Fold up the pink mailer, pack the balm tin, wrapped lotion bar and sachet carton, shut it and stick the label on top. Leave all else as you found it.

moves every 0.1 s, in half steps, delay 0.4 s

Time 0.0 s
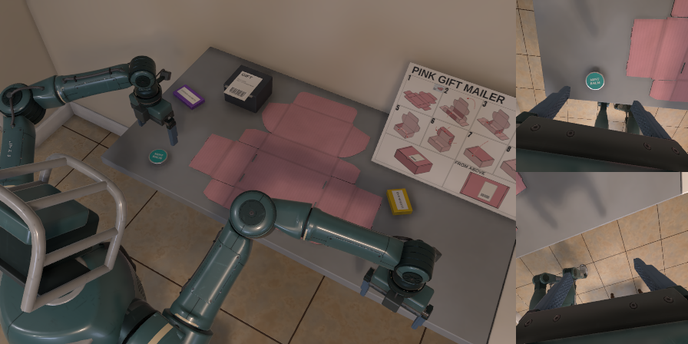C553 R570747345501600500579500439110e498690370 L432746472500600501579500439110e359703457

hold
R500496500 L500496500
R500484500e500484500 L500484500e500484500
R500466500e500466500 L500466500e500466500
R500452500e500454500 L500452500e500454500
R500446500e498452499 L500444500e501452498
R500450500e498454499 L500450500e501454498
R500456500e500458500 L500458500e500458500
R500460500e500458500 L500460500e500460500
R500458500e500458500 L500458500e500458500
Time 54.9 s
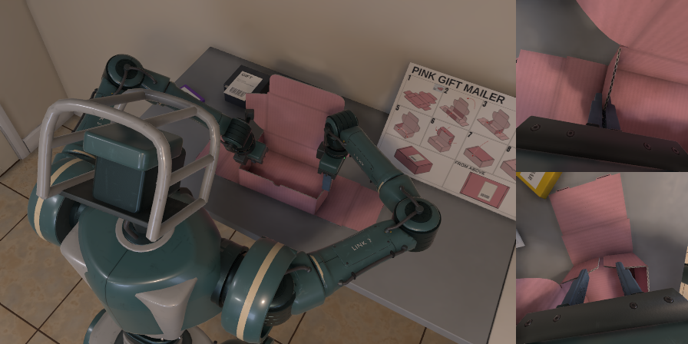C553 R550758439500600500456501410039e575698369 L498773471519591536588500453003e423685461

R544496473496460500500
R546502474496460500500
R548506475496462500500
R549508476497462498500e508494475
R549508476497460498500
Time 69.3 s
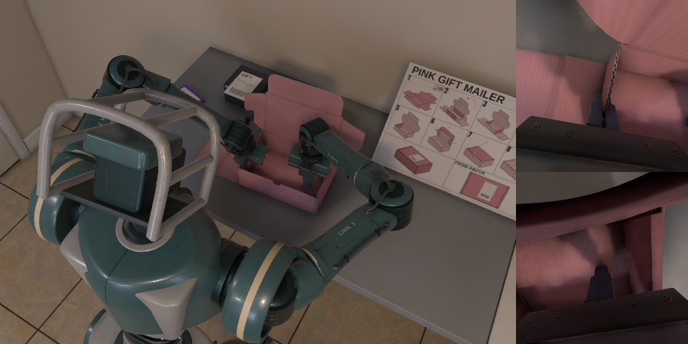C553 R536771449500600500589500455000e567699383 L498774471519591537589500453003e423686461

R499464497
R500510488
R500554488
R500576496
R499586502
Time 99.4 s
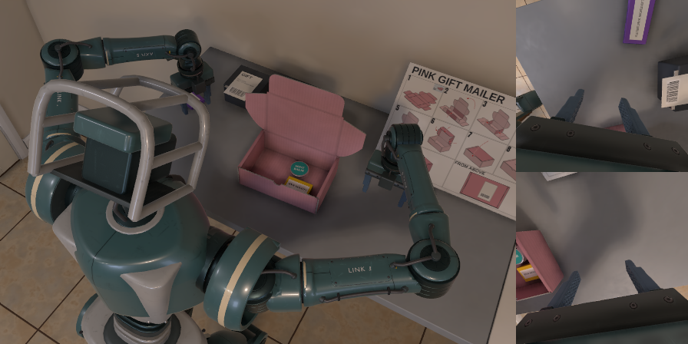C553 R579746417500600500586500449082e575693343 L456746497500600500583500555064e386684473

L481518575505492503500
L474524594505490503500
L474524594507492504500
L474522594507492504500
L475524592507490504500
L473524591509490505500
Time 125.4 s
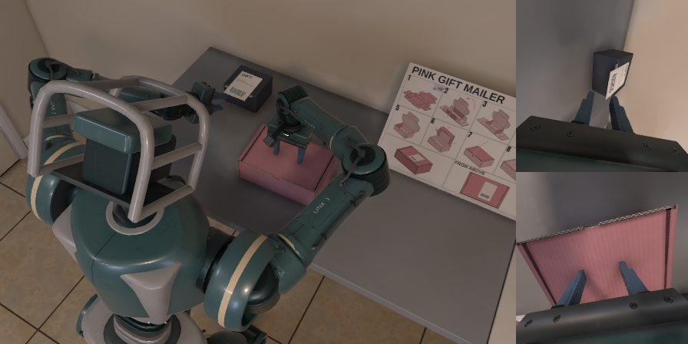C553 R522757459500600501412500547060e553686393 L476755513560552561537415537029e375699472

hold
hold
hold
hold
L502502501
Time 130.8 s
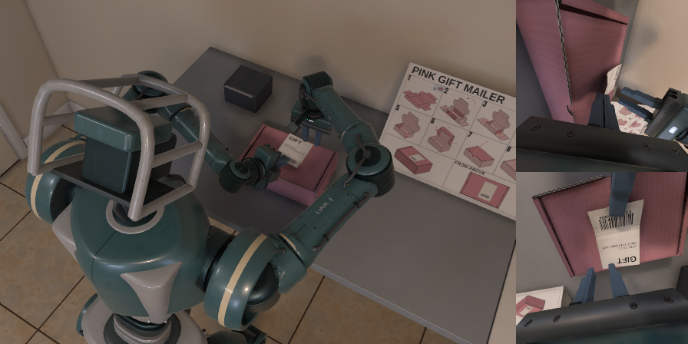C553 R535750467504600508412500548025e553684393 L519753453560549563533413535000e434704467

R502514501
R502512501
R502516501
hold
hold
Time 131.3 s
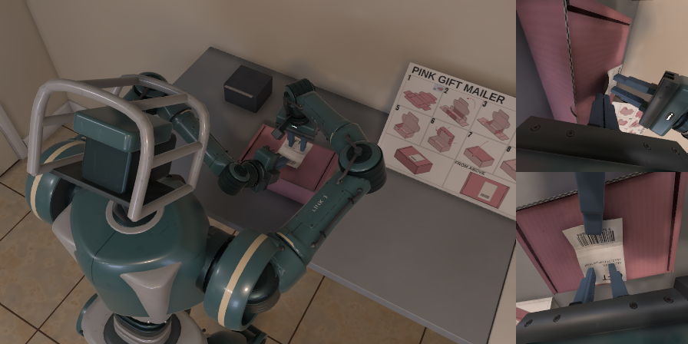C553 R529756468504600508412500548025e552686395 L519753453560548563533413535000e434704467

L500504500498500503514
hold
hold
hold
L490498478
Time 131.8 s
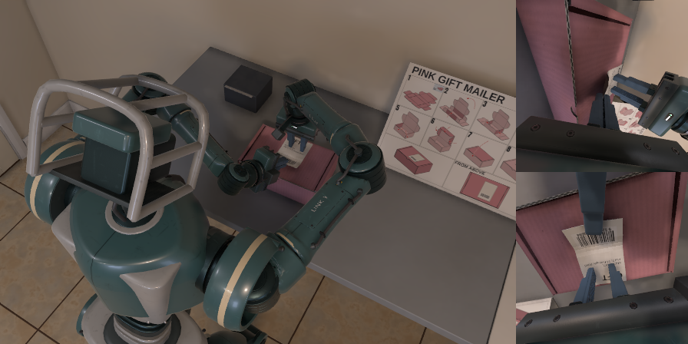C553 R529756468504600508412500548025e552687395 L519754453560549563533413536006e434705468

L471488443e525466489
R503502499 L445478439494502506500e518432490
R503488499 L423470473489500514500e479422508
R491482483 L409468508481498519540
R475482457 L406468525479500520540
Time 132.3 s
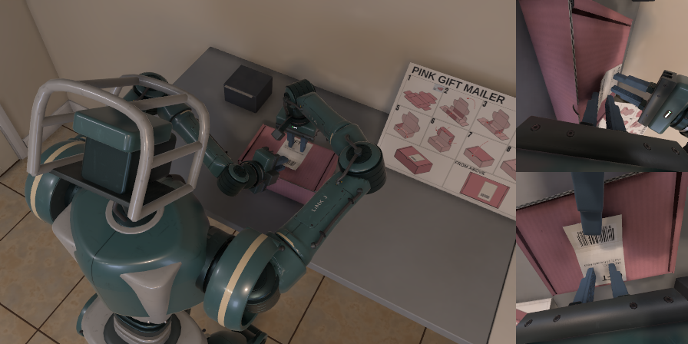C553 R529757468504600508412500548025e552687395 L516753448560550563534413536015e436702467

R473498449 L409472539479500520540
R485512467 L415476552479500520540
R495518490 L418478558478500522537
R498514499 L420478559479500520500
R500510500 L420478559479500520500
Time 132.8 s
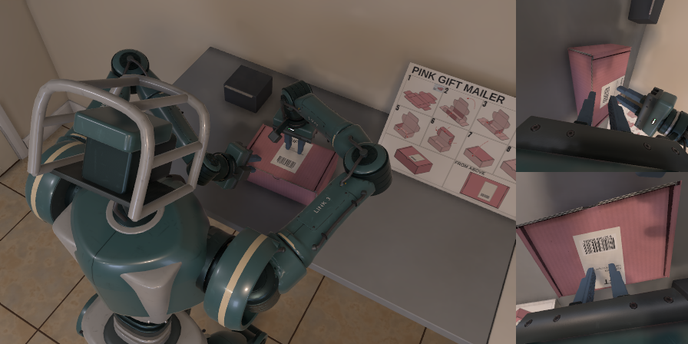C553 R526754461504600508412500548025e555684391 L495745448552566554546425548033e418688472

R500510500 L420480559479500520500
R501502498 L439484547484500516500e418486481
R499488497e498486496 L469494524e462492489
R491480480
R474482454
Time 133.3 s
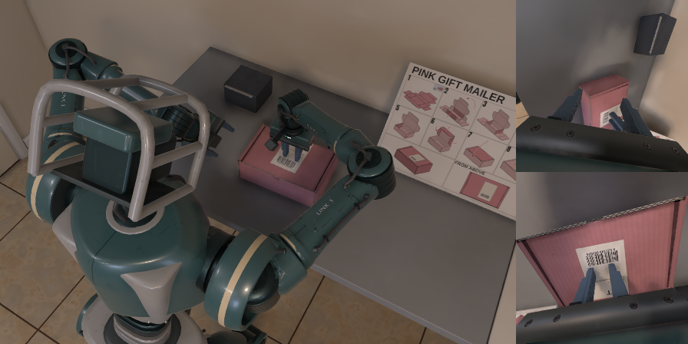C553 R525757459504600508412500548025e555685390 L473740463538584539558445560070e384683472

R471498448
R484510469
R495518490
R499516497
R500512500
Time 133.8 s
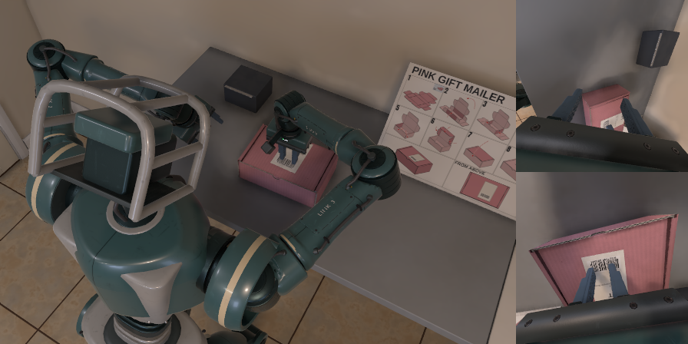C553 R520755451504600508412500548025e557681387 L469739466535586536560449562070e379682471

R502510501
R502486501
R503446499
R517422487500500500540
R538432464500500500540
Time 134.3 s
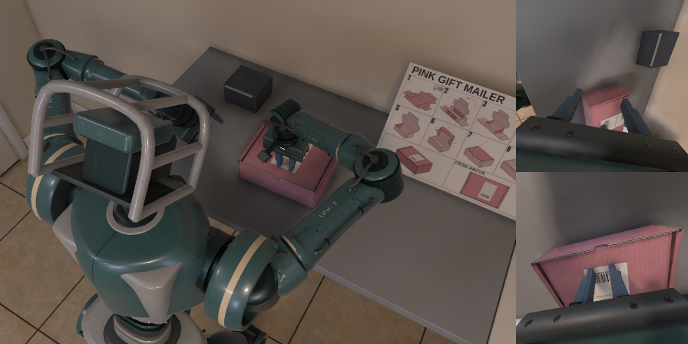C553 R520757451504600508412500548025e558682387 L469739466535586537560449562070e380682471

R561458445500500500539
R573476437
R577484434e538496413
R575486433
R575484433
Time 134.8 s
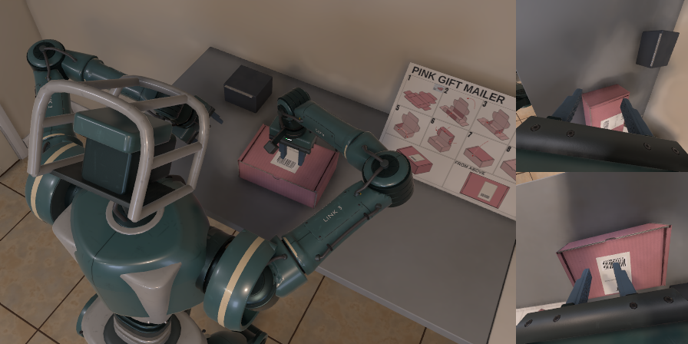C553 R527744445504600508412500548049e563677377 L469739466535586536560449562070e380683471

R578484432 L500500500
R560488447
R530494474
R506500494
hold
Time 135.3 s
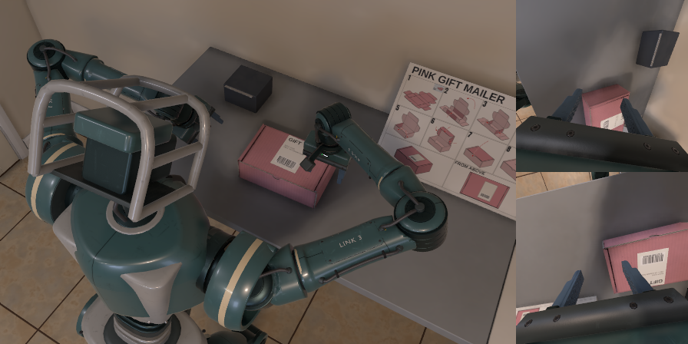C553 R547739427504600508412499548070e572678353 L470739466535586536560449562070e379682471

hold
hold
hold
L500498500
hold
hold
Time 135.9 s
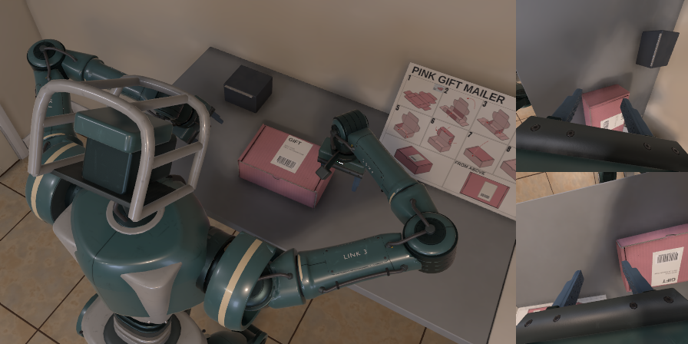C553 R551739424504600508412500548070e572679349 L470739466535586537560449562070e380682471

hold
hold
hold
hold
hold
hold
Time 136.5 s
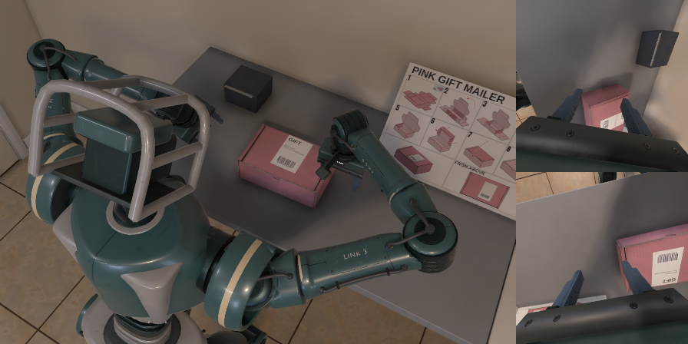C553 R551739424504600508412500548070e572679349 L470739466535586537560449562070e380682471

hold
hold
hold
hold
hold
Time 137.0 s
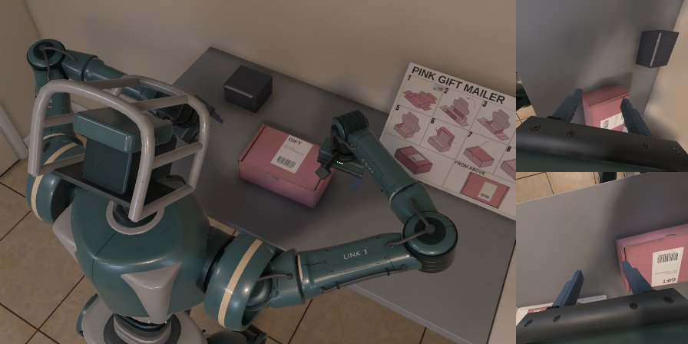C553 R551739424504600508412500548070e572679349 L470739466535586537560449562070e380682471

done
